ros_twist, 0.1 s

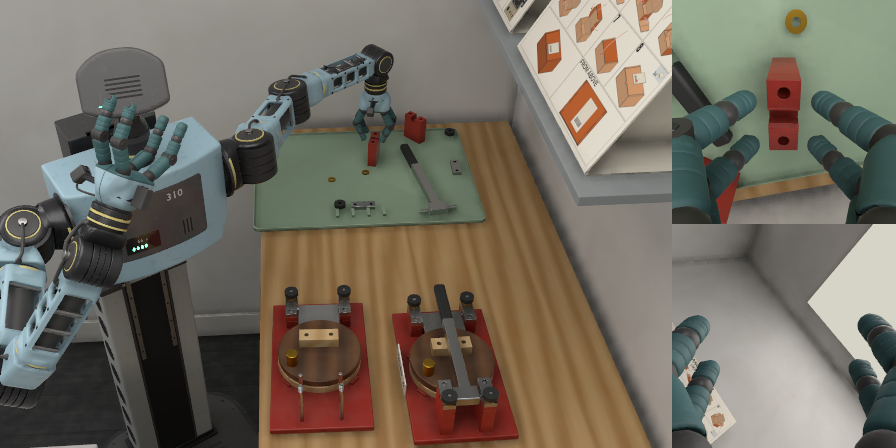R 349 -66 680, -26 61 75, 29 -70 66, 99, tips 19 -58 131, 19 58 131, -19 58 131, -19 -58 131. L -178 737 93, 0 0 -100, -72 -70 0, 36, tips 19 26 131, 19 -26 131, -19 -26 131, -19 26 131. Base. Camera 1327 -394 1282, -65 43 -63, 56 83 0

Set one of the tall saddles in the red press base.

right_twist: {linear: {x: 0.000, y: 0.000, z: 0.000}, angular: {x: 0.00, y: 0.00, z: 0.00}}
right_gripper: {position: 0.100}
right_thumb: {thumb_x: 0.000, thumb_y: 0.000, thumb_z: 0.000}
right_index: {index_x: 0.000, index_y: 0.000, index_z: 0.000}
right_middle: {middle_x: 0.000, middle_y: 0.000, middle_z: 0.000}
right_ring: {ring_x: 0.000, ring_y: 0.000, ring_z: 0.000}
left_twist: {linear: {x: -0.002, y: -0.002, z: -0.046}, angular: {x: 0.00, y: 0.00, z: 0.00}}
left_gripper: {position: 0.033}
left_thumb: {thumb_x: 0.003, thumb_y: -0.038, thumb_z: -0.003}
left_index: {index_x: 0.000, index_y: 0.031, index_z: 0.000}
left_middle: {middle_x: 0.000, middle_y: 0.023, middle_z: 0.007}
left_ring: {ring_x: 0.000, ring_y: -0.035, ring_z: 0.005}
cmd_vel: {linear: {x: 0.000, y: 0.000}, angular: {z: 0.00}}
